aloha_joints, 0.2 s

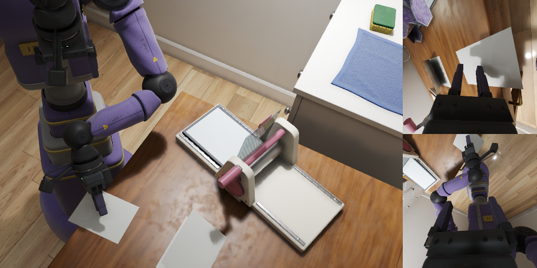R joints 152 -2 -116 70 -30 91 -122, 324 51 385, 0 0 -100, 0 -100 0, 68. L joints 48 23 -72 102 7 -85 -7, 416 42 41, 63 7 -77, -75 -20 -63, 24. Torso joints 317. Camera 862 86 932, -54 22 -82, 29 95 6
[0.829, 0.393, -1.248, 1.781, 0.130, -1.480, -0.118, 0.35, 2.644, -0.032, -2.030, 1.222, -0.524, 1.592, -2.121, 1.00, 0.317]

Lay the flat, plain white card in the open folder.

[0.775, 0.342, -1.358, 1.819, -0.141, -1.563, -0.008, 0.35, 2.644, -0.032, -2.030, 1.221, -0.524, 1.592, -2.121, 1.00, 0.317]
